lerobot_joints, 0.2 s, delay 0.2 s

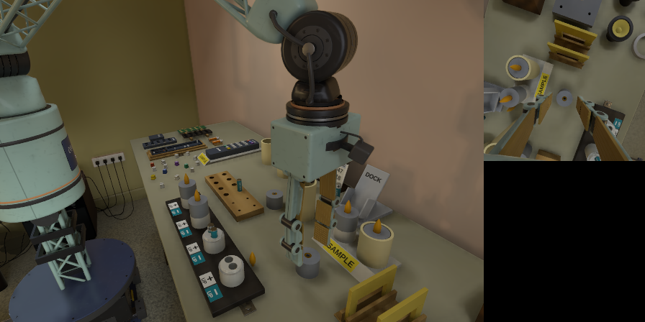R joints 56 64 64 0 52 -157, 594 -831 73, 0 0 -100, -98 -19 0, 66. Torso joints 154. Base. Camera 324 -1138 430, 38 82 -42, 89 -44 -6
{"j1.pos": 55.9, "j2.pos": 64.2, "j3.pos": 63.6, "j4.pos": 0.2, "j5.pos": 52.1, "j6.pos": -156.9, "grip.pos": 38, "t1.pos": 154.3, "forward.pos": 0.0, "left.pos": 0.0, "turn_left.pos": 0.0}

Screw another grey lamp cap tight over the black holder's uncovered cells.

{"j1.pos": 55.9, "j2.pos": 66.0, "j3.pos": 63.5, "j4.pos": 0.2, "j5.pos": 50.3, "j6.pos": -157.0, "grip.pos": 38, "t1.pos": 154.2, "forward.pos": -0.1, "left.pos": 0.0, "turn_left.pos": 0.0}
